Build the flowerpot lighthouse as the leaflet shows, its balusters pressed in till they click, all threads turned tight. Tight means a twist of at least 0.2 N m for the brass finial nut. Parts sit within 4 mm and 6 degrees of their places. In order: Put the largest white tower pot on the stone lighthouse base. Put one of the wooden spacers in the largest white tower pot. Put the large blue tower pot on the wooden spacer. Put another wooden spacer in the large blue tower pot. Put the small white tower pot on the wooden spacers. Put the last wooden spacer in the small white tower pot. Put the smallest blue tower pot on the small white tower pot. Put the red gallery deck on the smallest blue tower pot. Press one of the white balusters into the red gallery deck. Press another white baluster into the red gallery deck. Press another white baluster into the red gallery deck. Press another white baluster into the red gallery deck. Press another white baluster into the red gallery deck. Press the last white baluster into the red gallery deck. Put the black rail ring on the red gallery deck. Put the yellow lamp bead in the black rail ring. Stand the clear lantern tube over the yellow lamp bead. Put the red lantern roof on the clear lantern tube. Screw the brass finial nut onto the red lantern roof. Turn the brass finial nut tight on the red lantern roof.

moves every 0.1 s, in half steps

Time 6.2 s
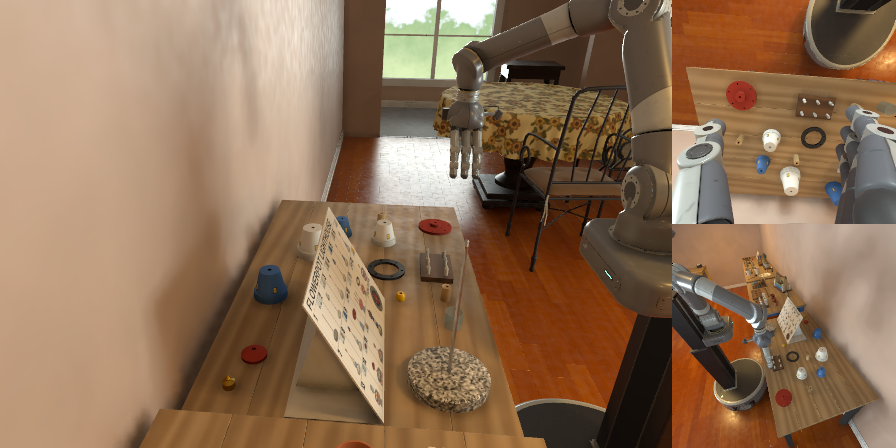C525 R586616597500600500493500400152t500408676i530590678m500590678r470590678e656511536

hold
Ri500503499r500503499
Ri500513494r500513494
Ri500520490r500520490
Ri500528482r500528482
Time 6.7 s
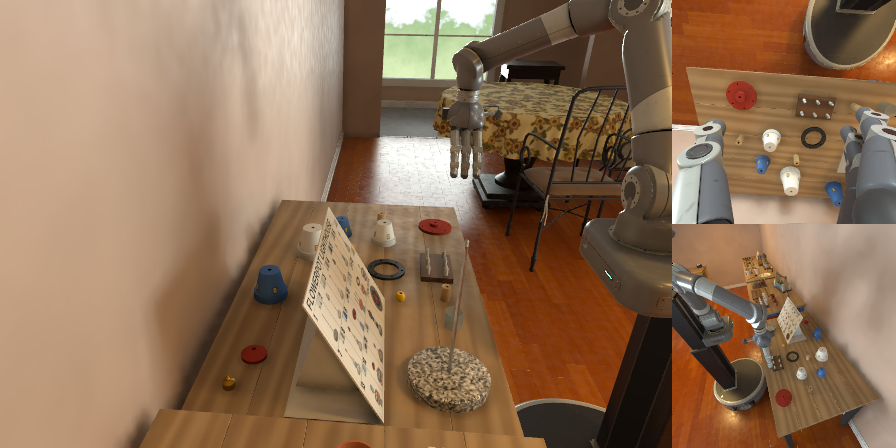C525 R586616597500600500493500400152t500408676i530605671m500590678r470605671e656511536

Ri500522485r500522485
Ri500515489r500515489
Ri500507494r500507494
hold
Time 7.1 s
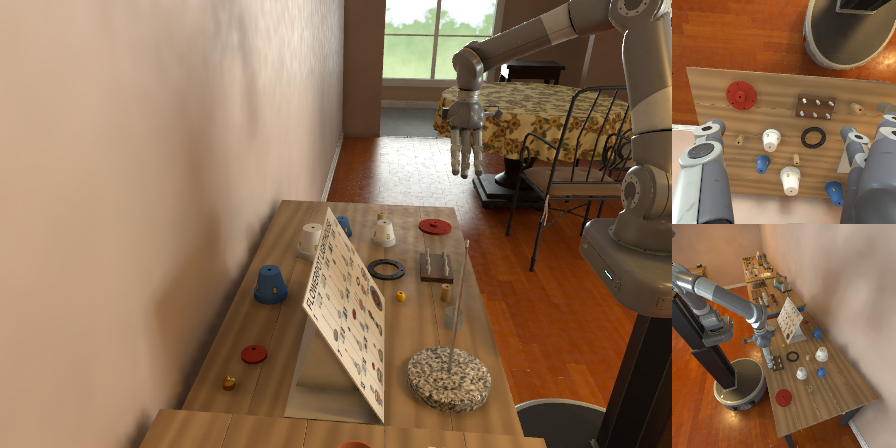C525 R586616597500600500493500400152t500407676i530623659m500590678r470623659e656511536

Rt500501500i500501499m500499500r500501499
R493496500501502502500t500509500m500491500
R480488498500506504500t500512500m500488500
R457488495501512506500t500511500m500489500
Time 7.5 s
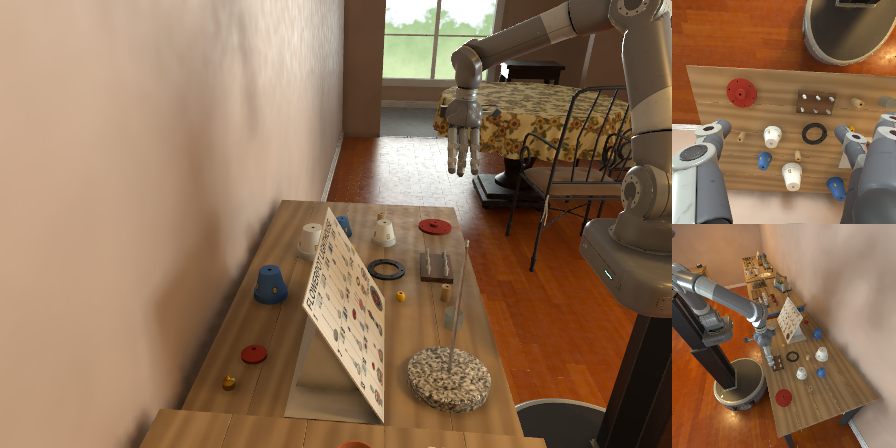C525 R583614596498600500490500401140t500417677i530622659m500580679r470622659e656511536

R436496494501516509500t500509499m500490499
R417504493503522512500t500508499m500489499
R405508493505526516500t500507500m500489500
R399512490505528516500t500506500m500488500
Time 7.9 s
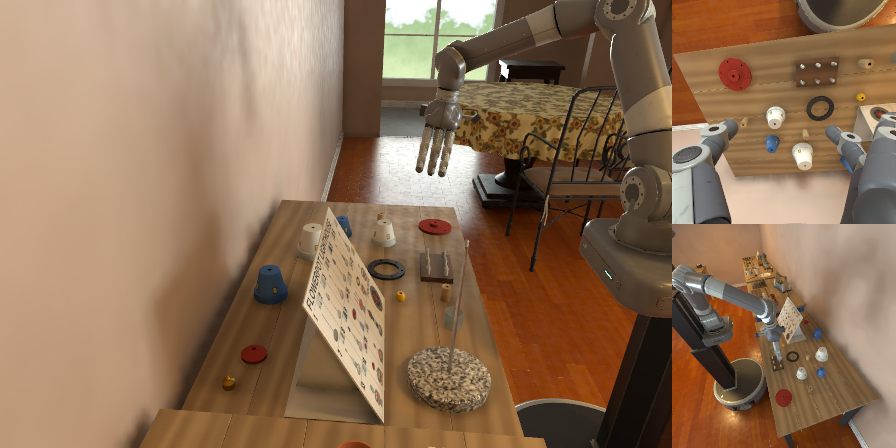C525 R564615595489599504472500404118t500426676i530623659m500567678r470623659e649514538

R397514491506528518500t500507500m500488500
R396518494507528519500t500508500m500488500
R395520492508528518500t500508500m500490500
R395524492509526515500t500509500m500495500e449520507
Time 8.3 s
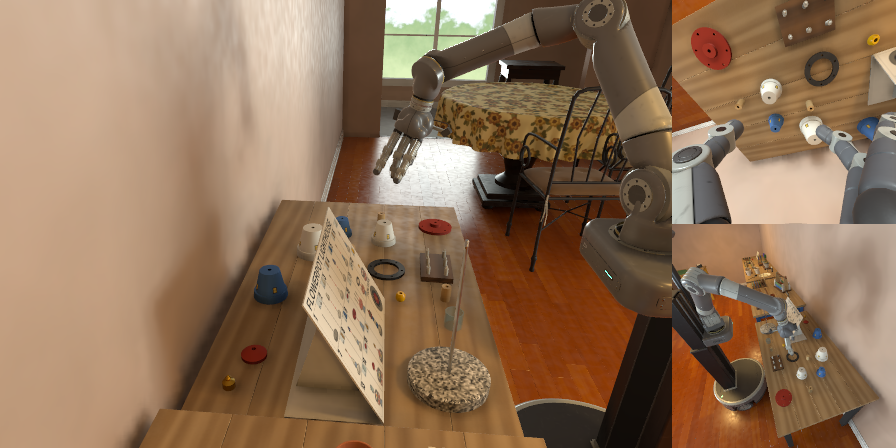C525 R541619593479597512452500412097t500433676i530623659m500554678r470623659e639518540

R397526491509526515500t500509500m500496500e445522505
R400530492509524515500t500509500e438524497
R399532490511522514500t500510500e430526492
R398534488513522513500t500502500i500501499m500492500r500501499e426530488
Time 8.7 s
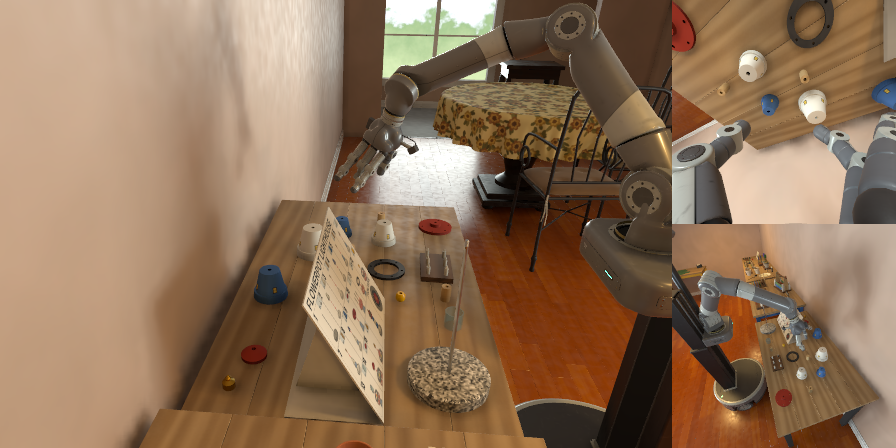C525 R519626591473594522437500423085t500443676i530623659m500551678r470623659e624524541

R401540489513522513500t500511499i500499501m500477497r500499501
R404548492513522513500t500502500i500502498m500501500r500502498
R408556494514522512500t500503499m500502500
R414562493514522512500t500499500m500513501
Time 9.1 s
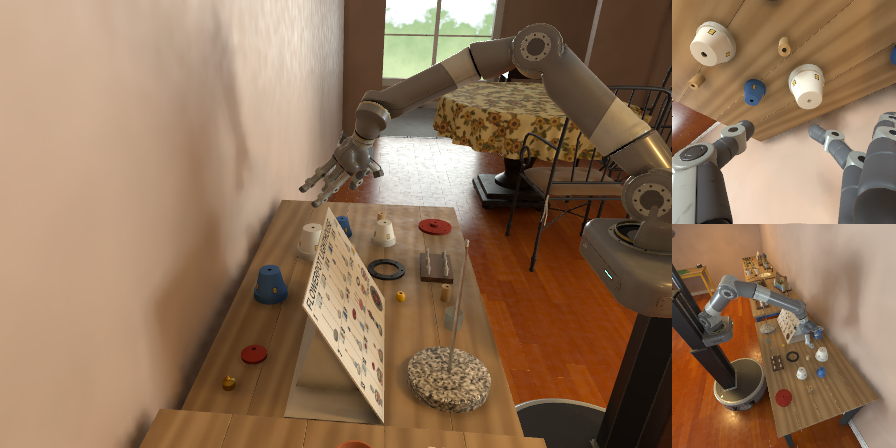C525 R498637590470589535424500435075t500447676i530622660m500545678r470622660e606533536

R420568494514522512500i500504497r500504497
R430566495515520510500
R440564496514516508500i500502498r500502498
R454556497511514507500i500501499r500501499
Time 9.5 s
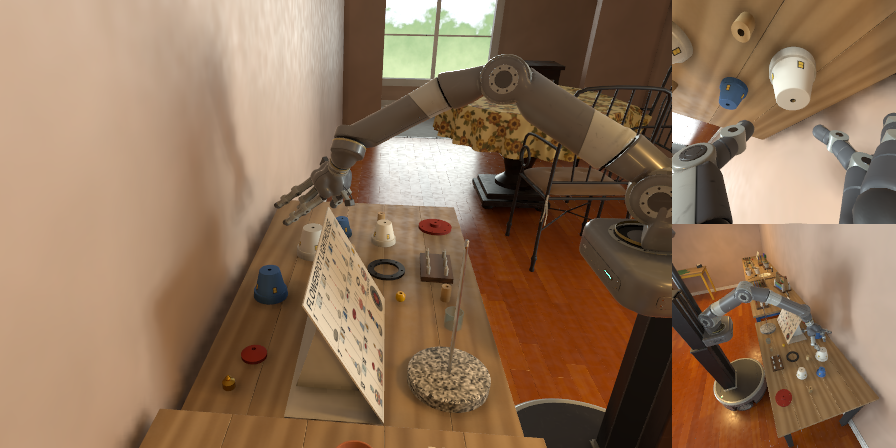C525 R483651589470583547415500447080t500447676i530625657m500550678r470625657e589547528

R468550501508510505500
R482540501506504503500
R494532501
R500518500
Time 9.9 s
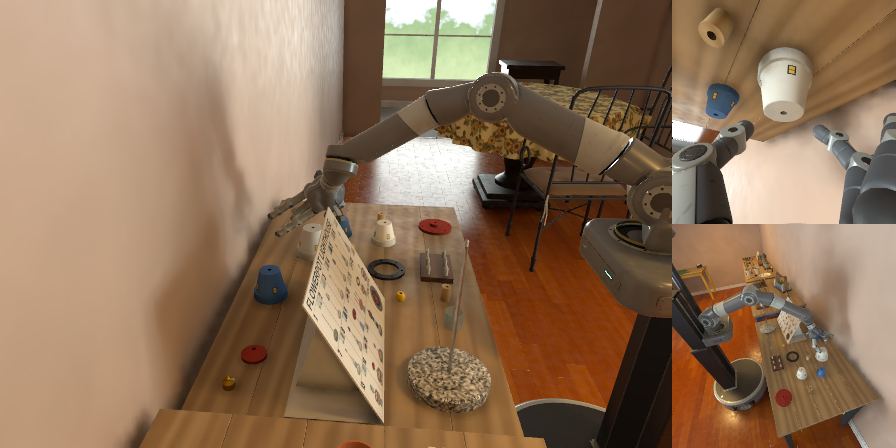C525 R480659589471581551414500450081t500447676i530625657m500551678r470625657e582555525

hold
hold
hold
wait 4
R503518501
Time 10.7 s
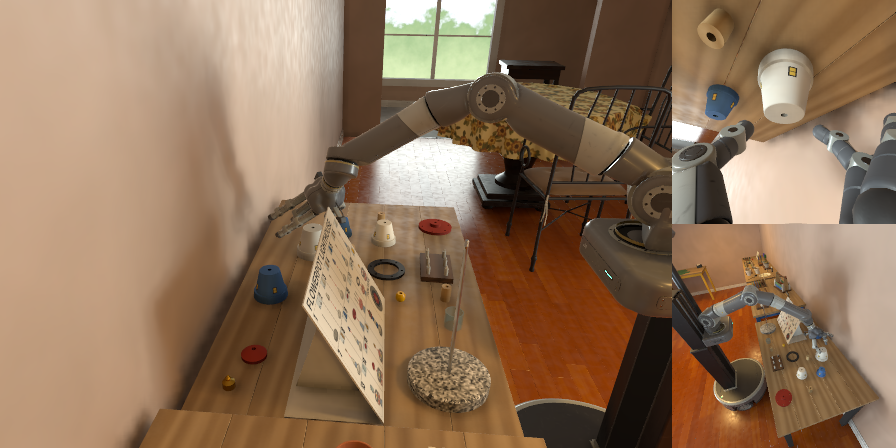C525 R480659589470581551414500450081t500447676i530625657m500551678r470625657e582556525

R503538501
R502548499
R500544500
R501534502e495522508
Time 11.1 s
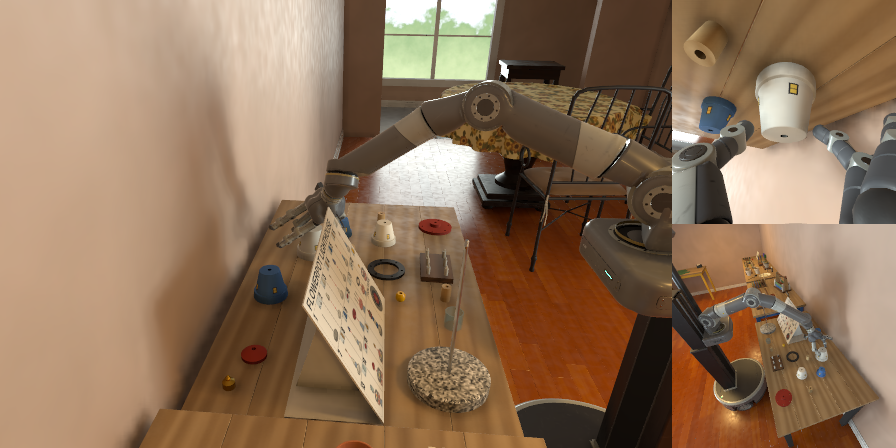C525 R480669589471581551414500450081t500447676i530625657m500551678r470625657e580561525

R501524502
R501512502
hold
hold
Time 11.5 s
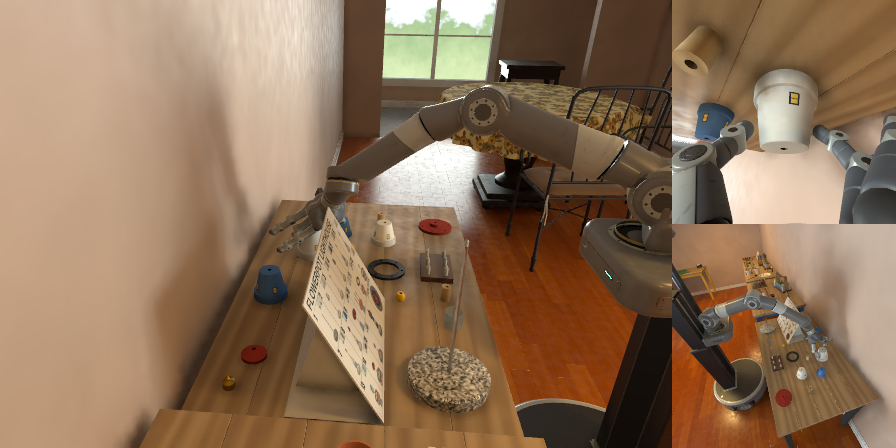C525 R480672589470581551414500450081t500447676i530625657m500551678r470625657e579563526

R502500499
Rt500504500m500496500
Rt500505500m500495500
Rm500495500
Rt500505500m500495500
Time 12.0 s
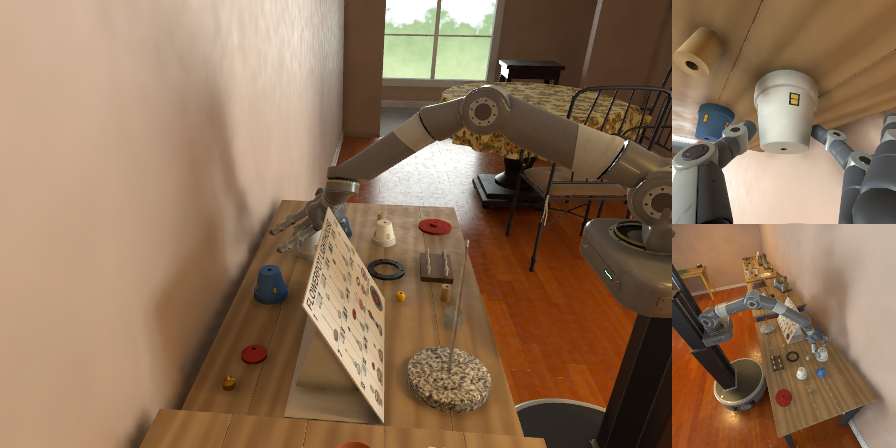C525 R480672589470581551414500450072t500451676i530625657m500546678r470625657e579563526

Rt500505500m500495500
Rt500505500m500499500
Rt500505500m500501500
Rt500502500m500496500
Rt500506499i500495504m500488498r500495504
Rt500510498i500493506m500481497r500493506
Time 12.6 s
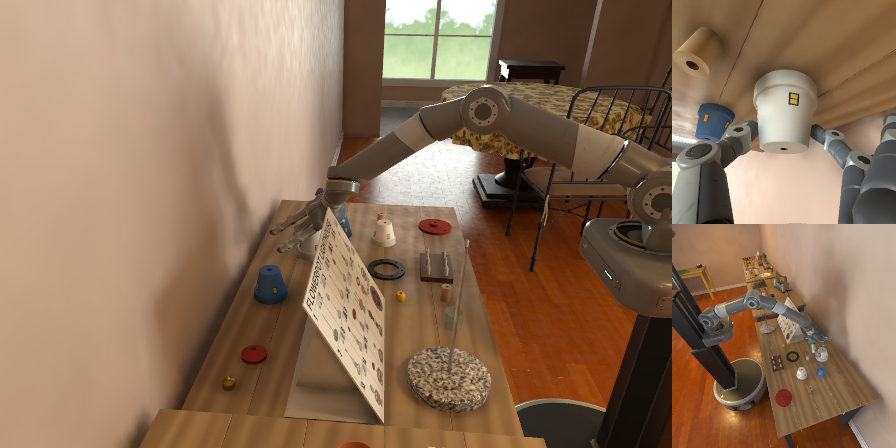C525 R480672589470581551414500450066t500455676i530624657m500544678r470624657e579563526

Rt500511498i500493506m500480496r500493506
Rt500513498i500492506m500480497r500492506
Ri500492506m500480496r500492506
Ri500492506r500492506
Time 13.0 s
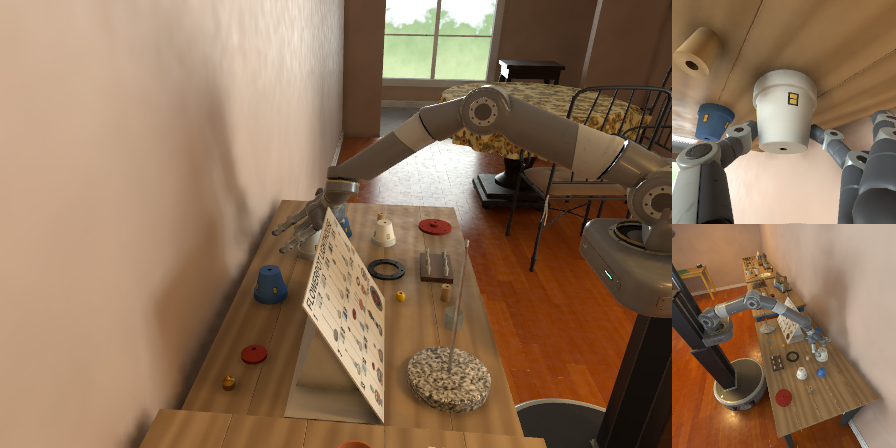C525 R480672589470581551414500450064t500455676i530614665m500542678r470614665e579563526

Ri500492505r500492505
R500496500i500492505r500492505
R500482500i500492505r500492505
R501464497i500492505r500492505
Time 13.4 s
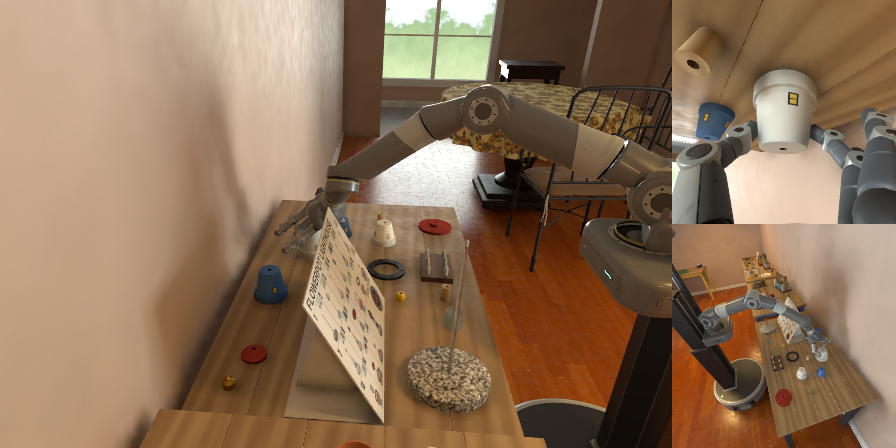C525 R480671589471581551414500450064t500455676i530605671m500542678r470605671e580562526

R505446488
R507432477
R510418466500498500500
R515410459
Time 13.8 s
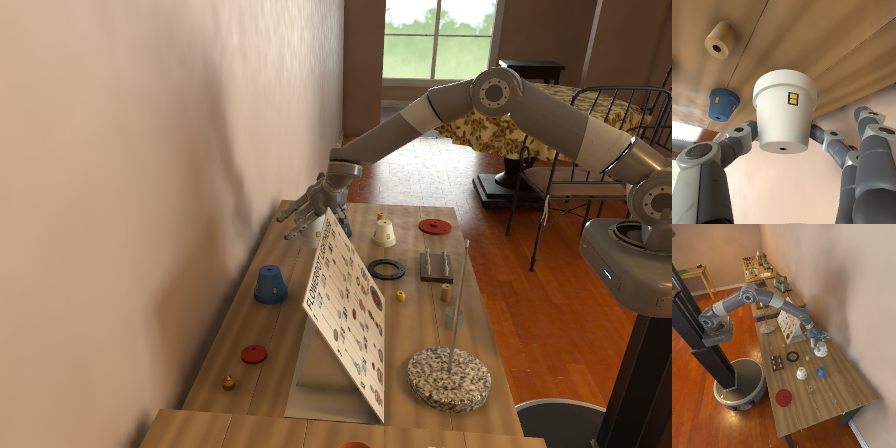C525 R482656585470581551414500449064t500455676i530599675m500542678r470599675e584550523

R518406457499498498500
R517406455499496498500
R516404453
R517404450500498500500
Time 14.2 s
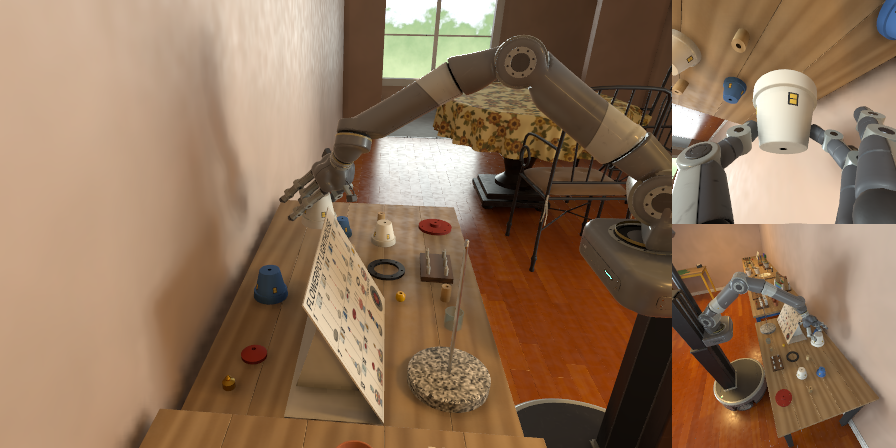C525 R486636575469581550415500447064t500455676i530599675m500542678r470599675e592534517

R518406448500496500500e545442478
R521410448
R524410446499498498500
R524412439499496498500
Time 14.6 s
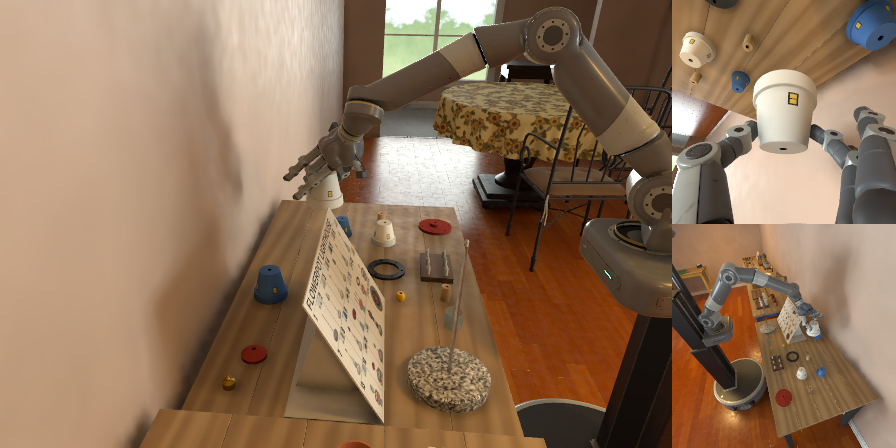C525 R490616563467581549417500445064t500455676i530599675m500542678r470599675e603522511

R527418435499496498500
R530424433500496500500
R533432427500496500500
R538440419499494498500
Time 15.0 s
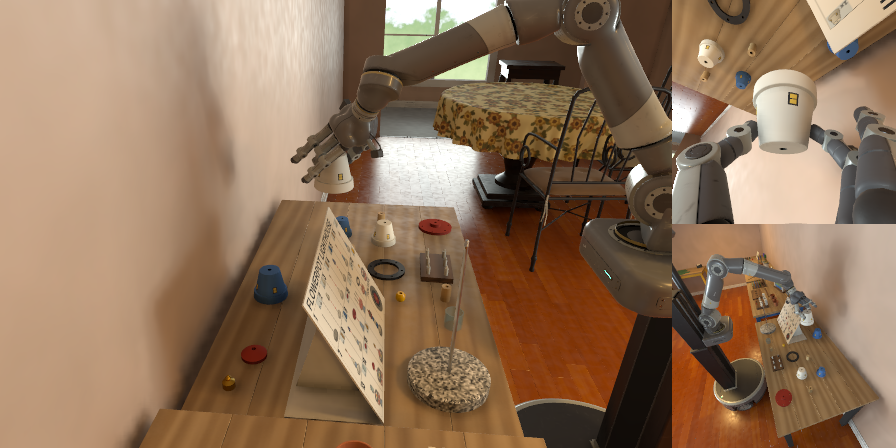C525 R496601550465581548419500442064t500455676i530599675m500542678r470599675e614512503

R541450416499494498500
R544458413499496498500
R546462410499496498500
R549466410500496500500
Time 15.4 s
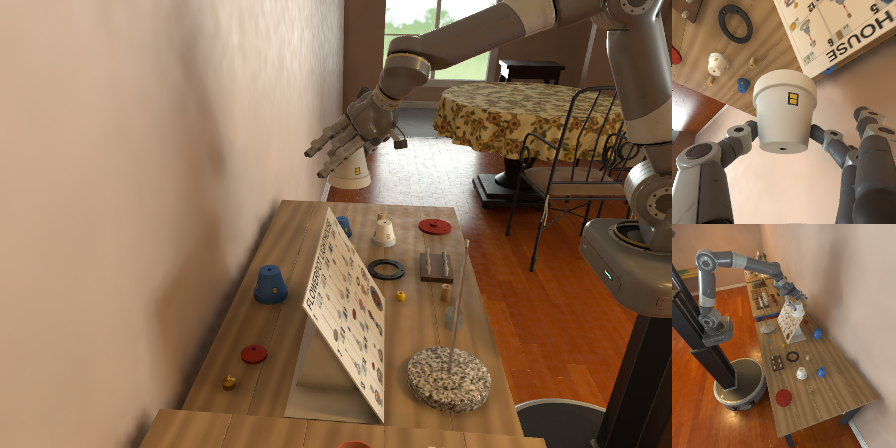C525 R507589529463581546422500438064t500455676i530599675m500542678r470599675e627504495

R550468412500496500500
R553470413
R552472411499498498500
R554476410
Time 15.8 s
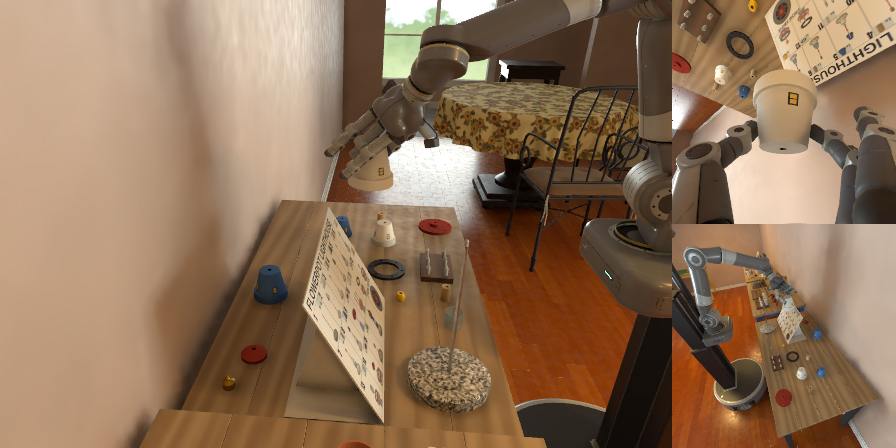C525 R518583510462581545423499436064t500455676i530599675m500542678r470599675e640500488

R556480411499498498500
R556486411
R556490411499496498500
R555492409499494498500
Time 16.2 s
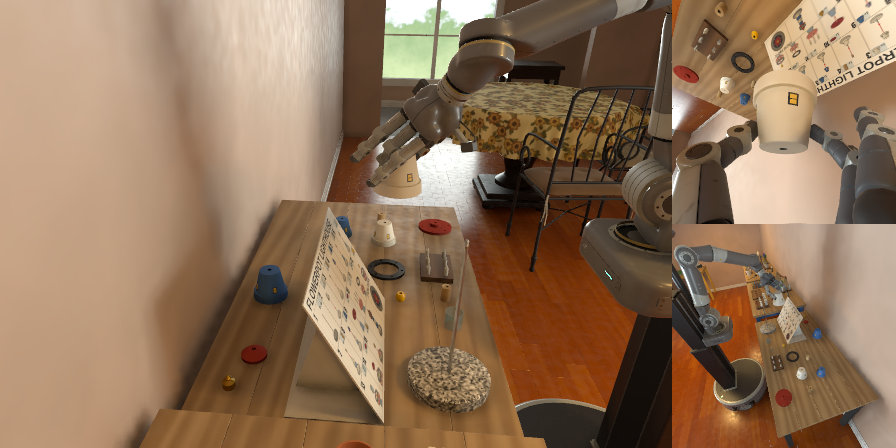C525 R529580493461581545424500435064t500455676i530599675m500542678r470599675e651498483

R558494410499494498500
R558498410499494498500
R558502410500492500500
R556502411500492500500
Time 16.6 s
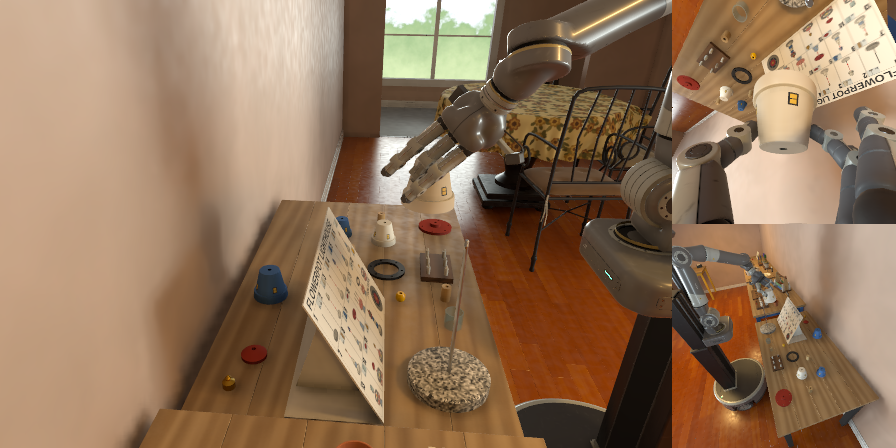C525 R544579470458581542429499430064t500455676i530599675m500542678r470599675e660497481

R559504411499492498500
R555512416499492498500
R543534435
R527560456499496498500
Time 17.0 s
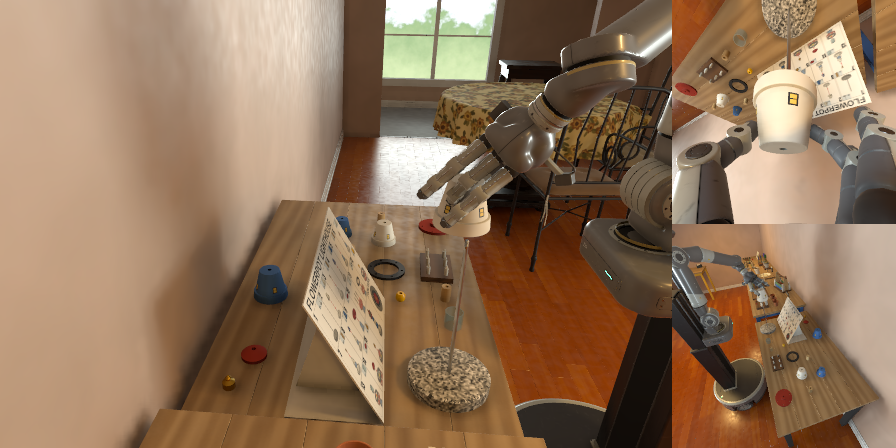C525 R556583453456580540432500427064t500455676i530599675m500542678r470599675e663497480

R511576479
R502576496
R500566500
R500554500
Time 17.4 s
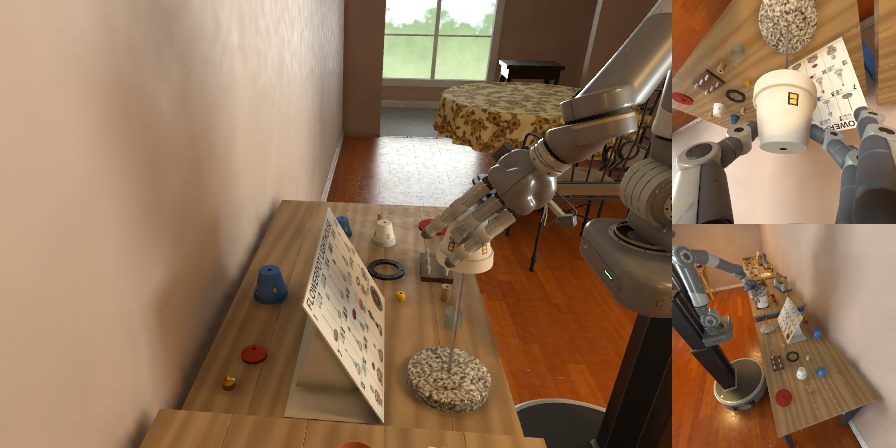C525 R557599450456581539433500426064t500455676i530599675m500542678r470599675e655498479

R502540499
R502526499500500500500
R503514501
hold
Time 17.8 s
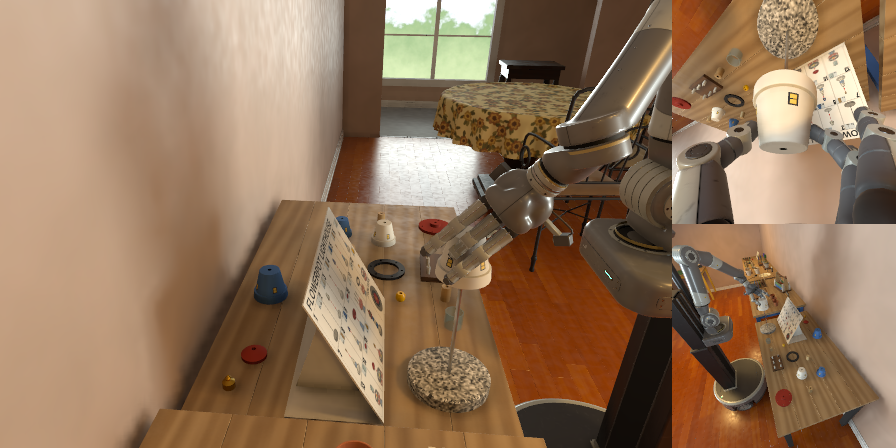C525 R558606450457581540433500426064t500455676i530599675m500542678r470599675e651498479

hold
hold
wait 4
R500500500
R498506501
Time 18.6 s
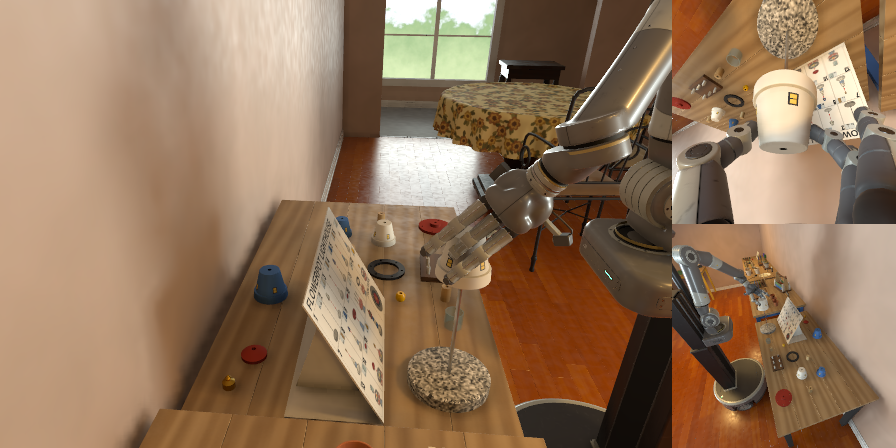C525 R557606450456581539433500426064t500455676i530599675m500542678r470599675e651498479

R498510501
R500508500
R500508500
R500510500
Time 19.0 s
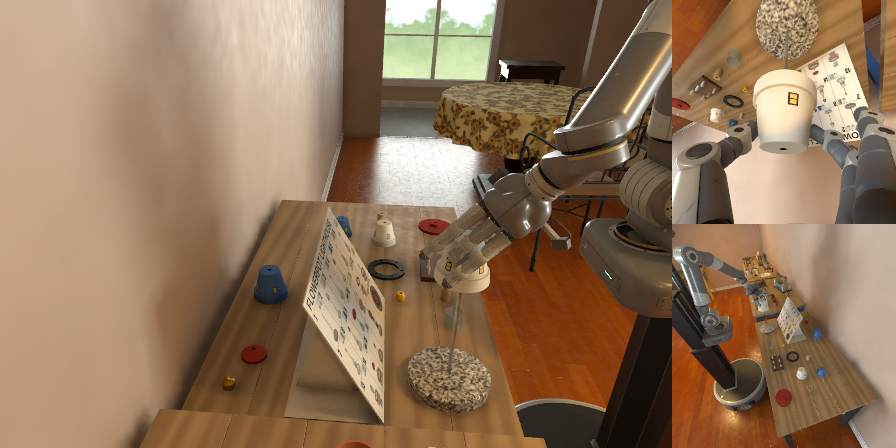C525 R557608450456581539433500426064t500455676i530599675m500542678r470599675e649498479

R500508500
hold
hold
hold
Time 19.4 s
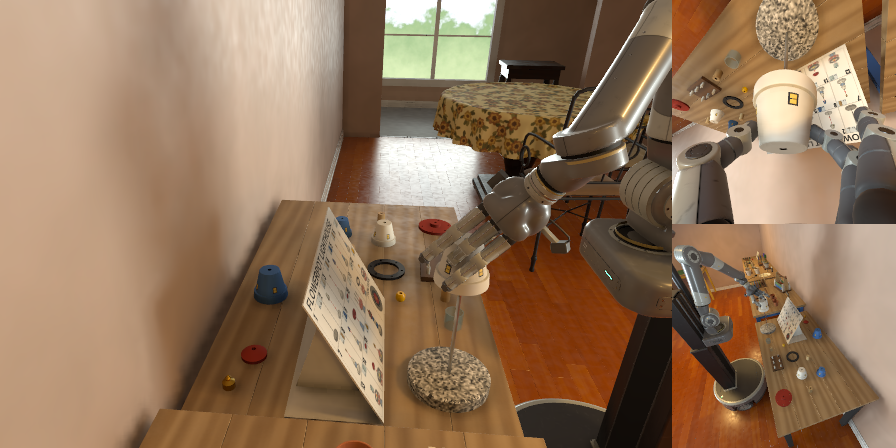C525 R557609450456581539433500426064t500455676i530599675m500542678r470599675e648498479

R501514502
R501532502
R500548500
R499560498e444512500
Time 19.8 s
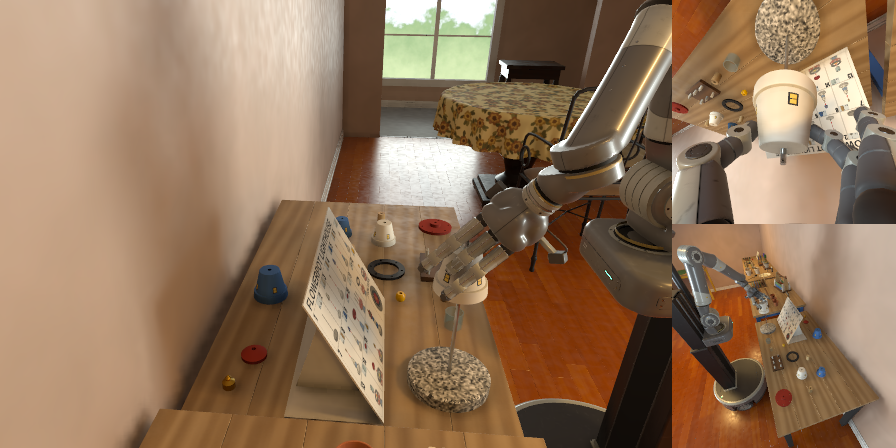C525 R557615450456581540433500426064t500455676i530599675m500542678r470599675e643499478

R500574500
R501584502
R502586499
R502588499
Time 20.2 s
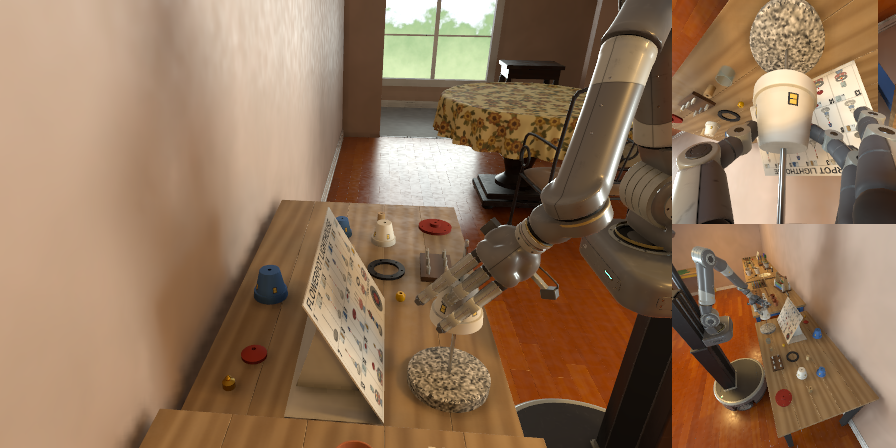C525 R557633450457581540433500426064t500455676i530599675m500542678r470599675e627504476

R500586500
R500584500
R502578499
R502570499
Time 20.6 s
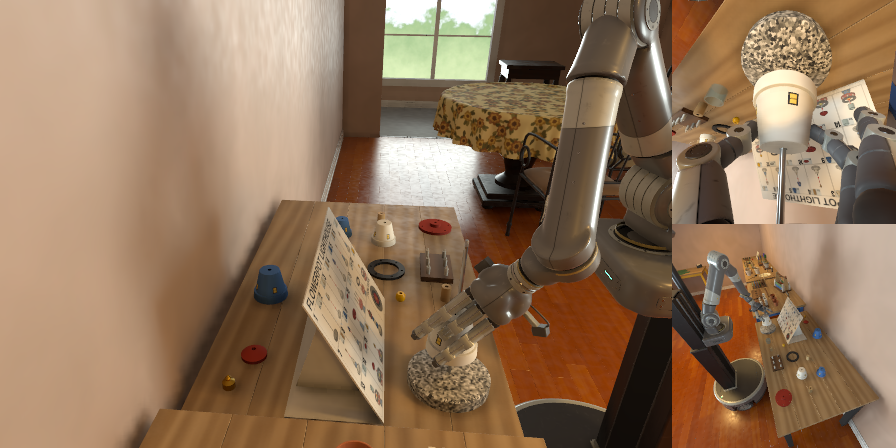C525 R557652450457581540433500426064t500455676i530599675m500542678r470599675e610513471

R501558502
R500544500
R501530502
R502520499e479516496
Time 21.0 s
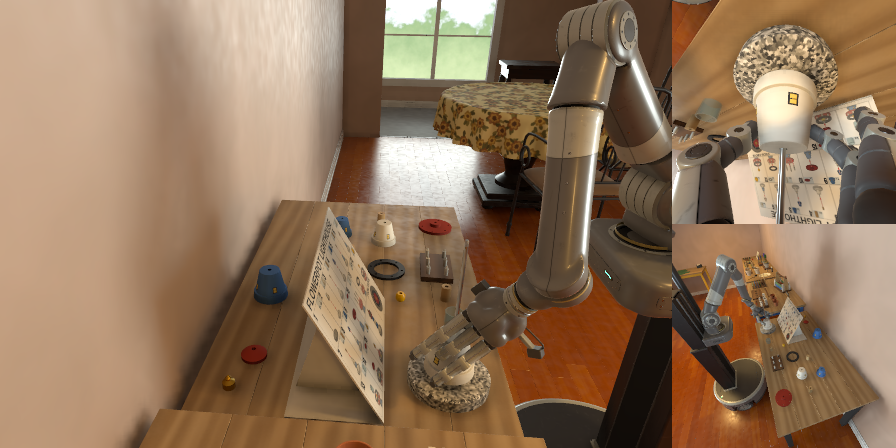C525 R557663450457581540433500426064t500455676i530599675m500542678r470599675e602520467

R500510500e487510501
hold
hold
hold
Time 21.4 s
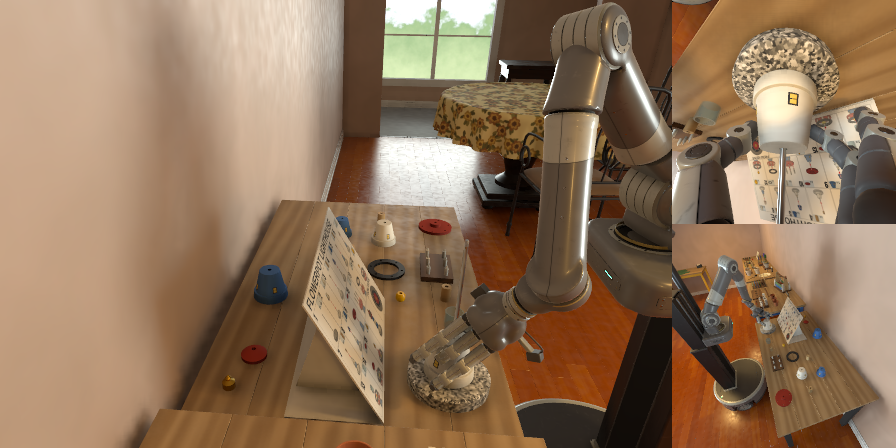C525 R557664450456581540433500426064t500455676i530599675m500542678r470599675e600521468

Rt500509499m500485498
Rt500503500m500495500
Rt500499500m500501500
Rt500498500m500502500
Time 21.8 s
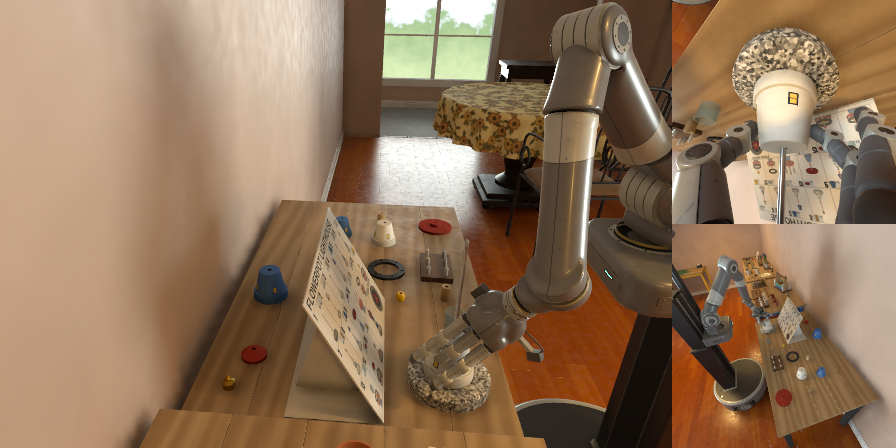C525 R557664450456581539433500426067t500454676i530599675m500544678r470599675e601521468

Rt500497500m500503500
Rt500496500m500504500
Rt500495500i500512492m500505500r500512492
Ri500515491m500503500r500515491
Ri500516490m500502500r500516490
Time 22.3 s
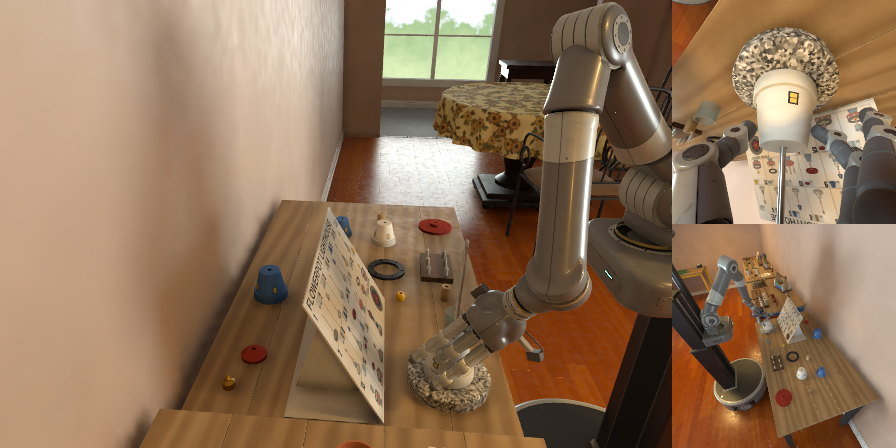C525 R557664450456581539433500426076t500450676i530608670m500549678r470608670e601521468

Ri500514489r500514489
R502498499i500508493r500508493
R509490492
R517480485i500507494r500507494
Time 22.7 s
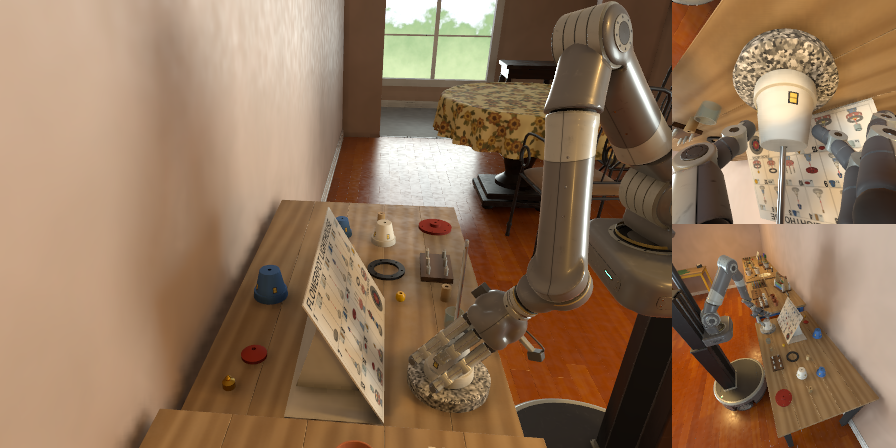C525 R558663450456581539433500426077t500449676i530617664m500549678r470617664e601520468

R524464479
R528450476
R521428481i500505496r500505496
R512408488
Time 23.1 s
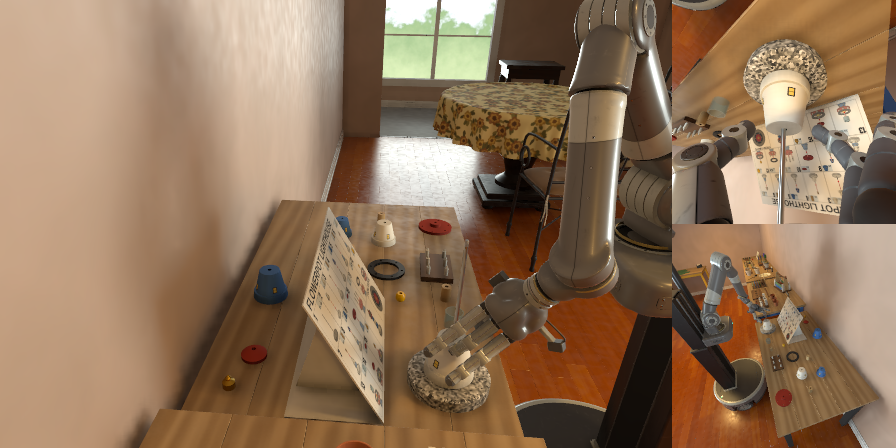C525 R563652445456581539433500426077t500449676i530623659m500549678r470623659e611513469

R505398497
R500394500
R498392501
R498392501
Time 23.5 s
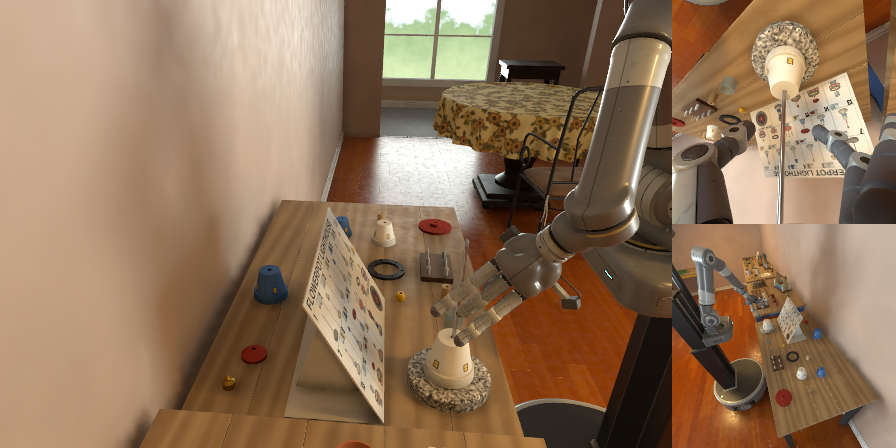C525 R564629444456581539433500425077t500449676i530625657m500549678r470625657e632502475

R498394501
R498396501
R500402500
R500410500
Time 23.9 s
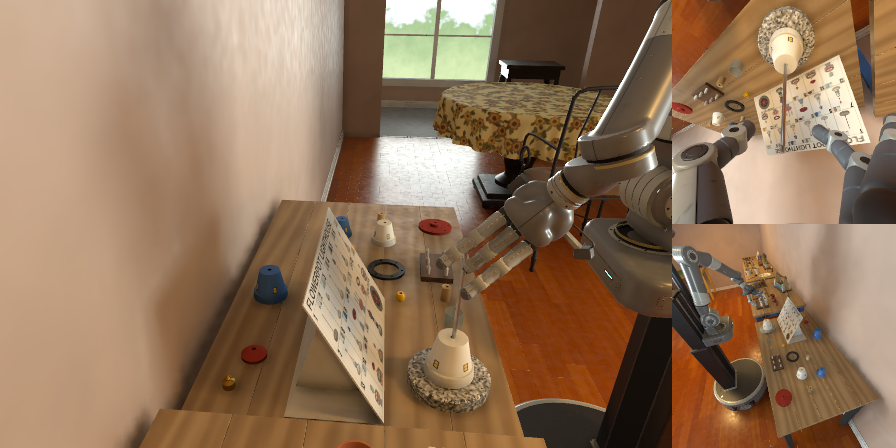C525 R564606444456581539433500425077t500449676i530625657m500549678r470625657e652498478

R498424501
R498436501
R498452501
R498466501
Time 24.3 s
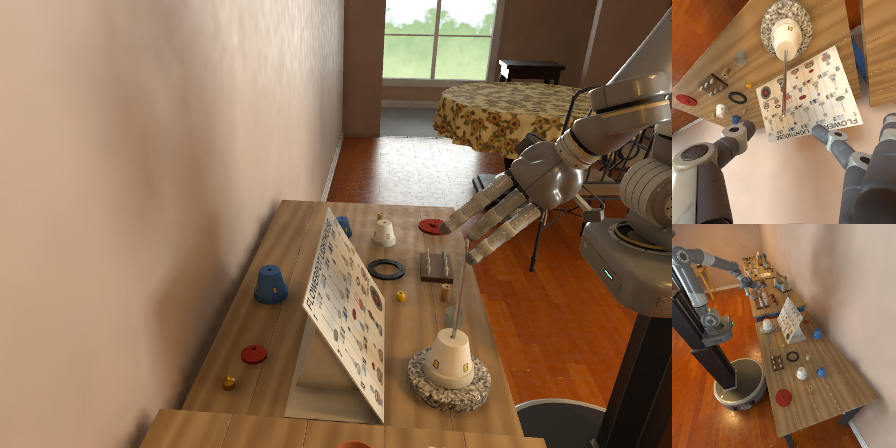C525 R564591444456581539433500426077t500449676i530625657m500549678r470625657e661497479

R498480501
hold
hold
hold
